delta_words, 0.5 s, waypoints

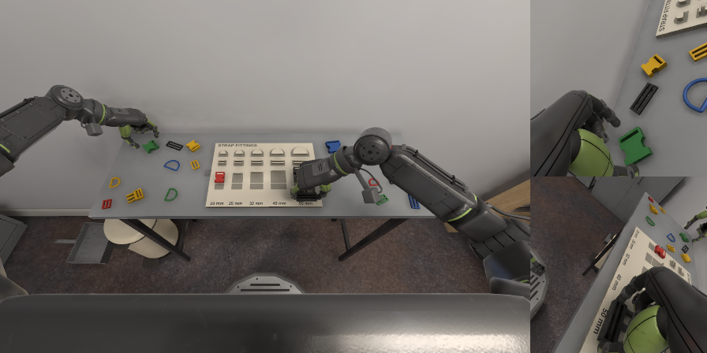R 117 529 272, 0 100 0, -100 0 0, 35, tips 16 13 124, 15 80 125, 6 45 63, -10 43 56, -22 42 51. L -395 531 483, 1 100 0, -74 1 -67, 35, tips 15 -12 124, 15 -81 125, 6 -44 74, -10 -40 66, -21 -39 59. Base. Head 0 57. Camera 569, 0 84 54, 100 0 0

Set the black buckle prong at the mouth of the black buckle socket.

R right 1 down 1 away 1 tipaway 0 close 16t501518498i501483497m500500500r500500500l500500500 L right 2 up 1t500500500i500500500m500500500r500500500l500500500 B500500500
